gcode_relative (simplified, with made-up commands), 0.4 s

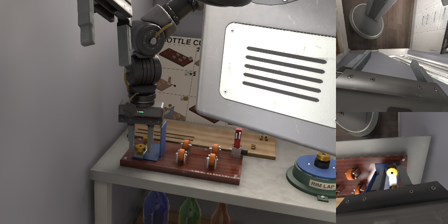R 533 -208 908, 0 0 -100, 83 56 0, 35. L 393 46 1222, -42 34 -84, -19 88 44, 110. Camera -72 497 1358, 56 -75 -35, -79 -61 5

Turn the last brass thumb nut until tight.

T1 G91 G1 X0.1 Y0.1 Z-0.1 A0.0 B0.1 C-49.5 S22.7
